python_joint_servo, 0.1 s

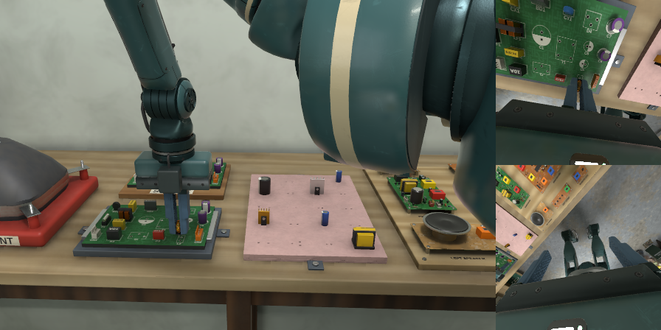R joints 131 20 -93 96 -50 97 -102, 352 -27 372, 0 0 -100, 0 -100 0, 110. L joints 15 126 -75 118 113 -29 16, 156 548 33, 0 0 -100, 52 -86 0, 7. Torso joints 333. Base. Camera -282 120 372, 78 52 -36, 55 -83 0
right.servo_j([2.290, 0.342, -1.617, 1.679, -0.874, 1.688, -1.777])
right.gripper.move(0.110)
left.servo_j([0.262, 2.201, -1.304, 2.054, 1.968, -0.514, 0.271])
left.gripper.move(0.007)
torso.move(0.333)
base.move(0.000, 0.000, 0.000)

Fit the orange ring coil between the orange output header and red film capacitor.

left.servo_j([0.256, 2.199, -1.302, 2.056, 1.960, -0.509, 0.277])
left.gripper.move(0.000)
